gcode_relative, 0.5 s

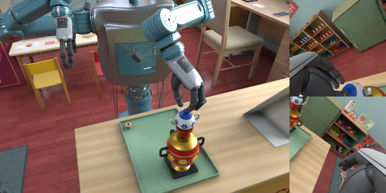R 406 -242 310, 0 0 -100, 100 0 0, 96, tips 15 -12 123, 21 106 124, 4 106 125. L 693 109 283, -1 3 -100, -76 -65 -1, 16, tips 16 -31 125, 22 -61 125, 4 -63 126. Base. Camera 1152 -32 682, -79 5 -61, 9 100 -3

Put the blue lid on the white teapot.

T2 G91 G1 X-72.4 Y15.2 Z39.0 A0.3 B0.2 C-0.1 S61.3
T2 M100 (thumb) -0.3 16.9 -0.1
T2 M100 (index) 0.0 -18.2 -0.1
T2 M100 (middle) -0.1 -17.1 -0.2
